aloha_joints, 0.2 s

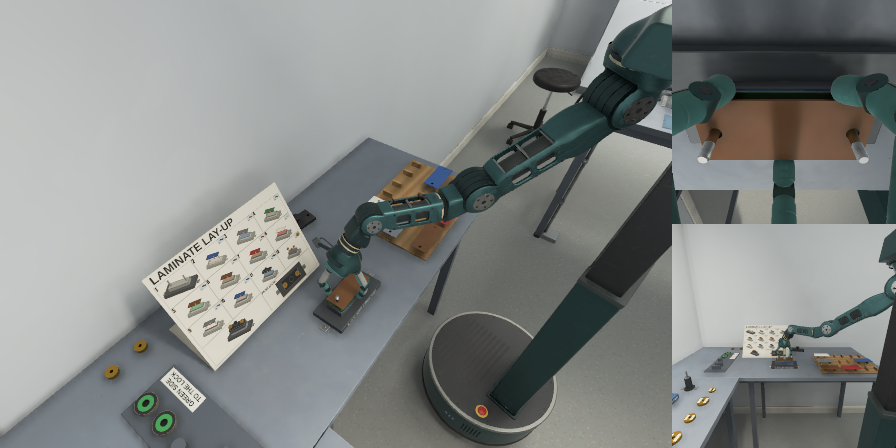R joints -60 47 41 10 -50 165, 363 530 55, -2 -1 -100, -31 -95 1, 77, tips 0 -46 152, 39 23 153, -42 24 153. Torso joints 811. Base. Camera -84 947 934, 52 -46 -72, -66 -75 -1
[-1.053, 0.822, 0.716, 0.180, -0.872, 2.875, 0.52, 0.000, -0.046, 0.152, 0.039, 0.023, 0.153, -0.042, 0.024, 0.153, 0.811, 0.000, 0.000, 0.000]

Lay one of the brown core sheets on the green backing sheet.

[-1.053, 0.831, 0.657, 0.188, -0.820, 2.863, 0.42, 0.000, -0.045, 0.152, 0.037, 0.021, 0.153, -0.037, 0.021, 0.153, 0.811, 0.000, 0.000, 0.000]
